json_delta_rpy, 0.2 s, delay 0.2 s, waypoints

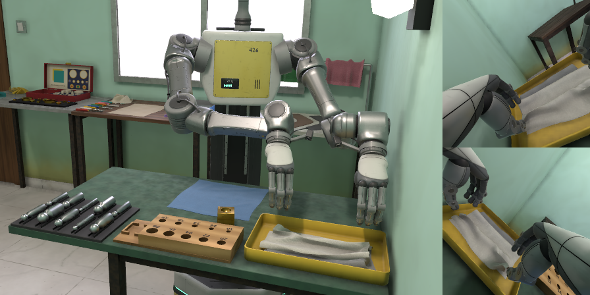R 773 71 872, 14 -1 -99, 98 -11 14, 35, tips 14 25 134, 25 77 136, 7 77 135, -11 77 131. L 851 249 872, 13 -3 -99, -96 23 -13, 35, tips 14 -25 134, 25 -77 135, 6 -77 135, -11 -77 131. Base. Camera 1780 -116 1303, -96 3 -28, 2 100 2

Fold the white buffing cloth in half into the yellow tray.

{"right": {"position": {"x": 3.8, "y": 0.4, "z": -1.7}, "grip": 0.40, "thumb": {"thumb_x": 0.0, "thumb_y": -3.0, "thumb_z": 0.0}, "index": {"index_x": 0.0, "index_y": 3.0, "index_z": 0.0}, "middle": {"middle_x": 0.0, "middle_y": 3.0, "middle_z": 1.0}, "ring": {"ring_x": 0.0, "ring_y": 3.0, "ring_z": 0.0}}, "left": {"position": {"x": 1.6, "y": 0.1, "z": -1.4}, "grip": 0.27, "thumb": {"thumb_x": 1.0, "thumb_y": -4.0, "thumb_z": 0.0}, "index": {"index_x": 0.0, "index_y": 5.0, "index_z": 0.0}, "middle": {"middle_x": 0.0, "middle_y": 5.0, "middle_z": 0.0}, "ring": {"ring_x": 0.0, "ring_y": 5.0, "ring_z": 0.0}}, "base": {"forward": -0.1, "left": 0.1, "turn_left": 0.0}}
